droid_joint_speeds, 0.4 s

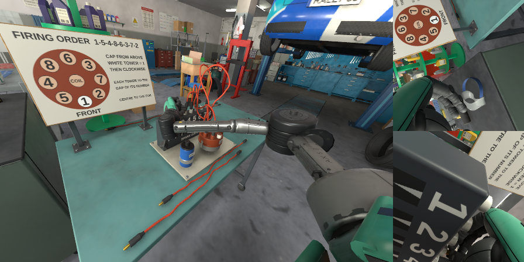R joints 103 44 -102 97 0 -83 22, 690 -294 981, 39 -91 -15, 92 38 12, 0, tips 16 42 123, 23 54 125, 6 49 123, -10 40 65, -21 39 59. L joints 102 76 -45 122 72 -100 -26, 469 370 1145, 35 68 -64, -75 61 24, 24, tips 15 -27 124, 24 -66 125, 7 -66 125, -10 -40 66, -21 -39 60. Torso joints 172. Base. Head -30 22. Camera 177 -44 1235, 70 -46 -54, -49 -87 11

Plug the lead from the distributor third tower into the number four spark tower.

[-0.01, -0.01, 0.00, -0.01, -0.01, 0.00, 0.01, 1.00, 0.013, 0.092, -0.052, -0.010, -0.049, -0.023, -0.003, -0.046, -0.028, 0.000, 0.000, -0.008, -0.001, 0.000, -0.006, 0.00, 0.00, 0.00, 0.00, 0.00, 0.00, 0.00, 0.75, 0.000, 0.000, 0.000, 0.000, 0.000, 0.000, 0.000, 0.000, 0.000, 0.000, 0.000, 0.000, 0.000, 0.000, 0.000, 0.000, 0.000, 0.000, 0.000, 0.00, 0.00]
